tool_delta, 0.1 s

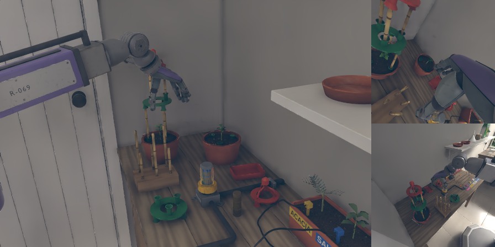R -77 351 1067, 0 100 0, 76 0 64, 93, tips 15 -10 122, 21 103 119, 4 105 123, -13 105 119, -28 102 98. Base. Camera 639, -2 37 93, 100 5 0

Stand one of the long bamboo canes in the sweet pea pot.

R525487542500501504500t500500500 B500500500
